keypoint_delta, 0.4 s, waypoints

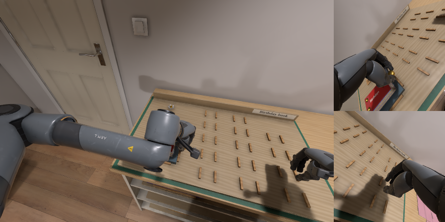R 421 449 193, 0 100 -2, 34 2 94, 14, tips 17 32 124, 25 62 124, 6 62 125, -13 40 66. L 64 444 290, 0 100 0, -57 0 -82, 12, tips 17 -32 123, 25 -61 125, 6 -59 125, -13 -42 56. Base. Camera 557, 0 68 73, 100 0 0

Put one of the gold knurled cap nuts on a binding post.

R500500500499500496502500504t500501499i500499500m500500500r500500500 L414500548505500511493500491t501490497i500504499m500506498r500501501 B500500500
